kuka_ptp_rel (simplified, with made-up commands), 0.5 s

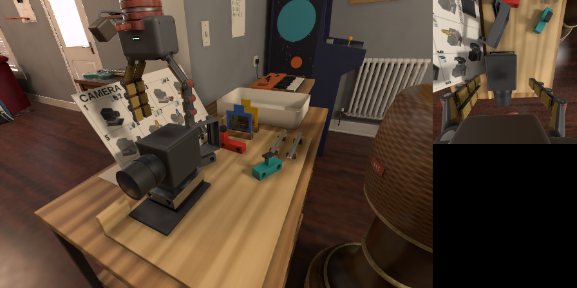R joints -12 38 11 74 1 58 121, 723 156 230, -1 0 -100, -95 32 1, 114. Torso joints 277. Camera 542 529 394, 17 -85 -50, -98 -17 -6

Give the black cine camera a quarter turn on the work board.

PTP_REL {A1 0.21, A2 1.51, A3 -0.05, A4 -1.35, A5 -0.04, A6 -0.16, A7 0.40}
